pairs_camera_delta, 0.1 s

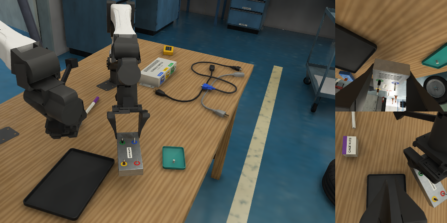R -233 8 824, 22 46 86, 98 -9 -20, 15. L -119 69 908, 2 100 5, 98 -3 18, 64. Camera 635, 8 -84 -53

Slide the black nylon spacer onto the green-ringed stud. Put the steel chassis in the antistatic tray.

R: position x=-9 y=+14 z=-12 rotation rx=-5.4 ry=-4.7 rz=-4.8 grip=-1 | L: position x=-18 y=+3 z=-9 rotation rx=-0.5 ry=+4.0 rz=+2.6 grip=-10
